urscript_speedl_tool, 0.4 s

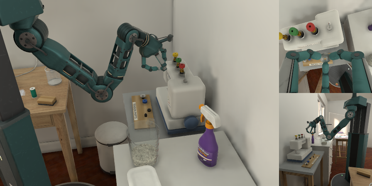R 63 602 1141, 39 92 7, -51 28 -81, 24, tips 0 -21 136, 17 10 136, -17 10 136. Base. Camera 909, -3 53 85, 100 5 0

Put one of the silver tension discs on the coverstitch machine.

speedl(in_tool([0.066, -0.053, -0.013, -0.29, -0.28, 0.30]), a=5)
rq_move(239)
set_thumb([0.000, 0.000, 0.000])
set_index([0.000, 0.000, 0.000])
set_middle([0.000, 0.000, 0.000])
set_base([0.000, 0.000, 0.000])
